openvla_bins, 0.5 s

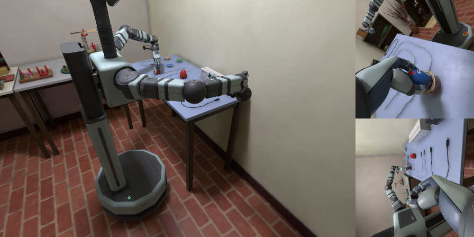R 164 -217 978, -76 -64 7, -3 15 99, 6, tips 13 26 104, 13 52 106, 6 37 62, -8 34 55. L -177 -437 1599, 0 80 60, -32 -56 76, 39, tips 13 -12 105, 18 -63 105, 3 -64 105, -11 -57 102. Base. Camera 1416, -3 -81 -59

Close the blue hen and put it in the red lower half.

128 128 128 128 128 128 19 128 128 128 128 128 128 128 128 128 128 128 128 128 135 133 128 128 128 73 128 128 128 128 128 128 128 128 128 128 128 128 128 128 128
